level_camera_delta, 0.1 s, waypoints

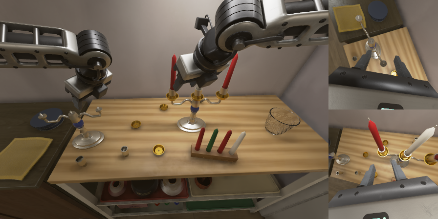R 61 216 343, -24 83 51, 91 0 42, 46. L -248 273 346, -49 83 27, 49 0 87, 64. Base. Head -5 43. Camera 480, 0 68 74, 100 0 0

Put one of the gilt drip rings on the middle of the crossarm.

R500500500 L570510530500517500500 B500500500 E502500
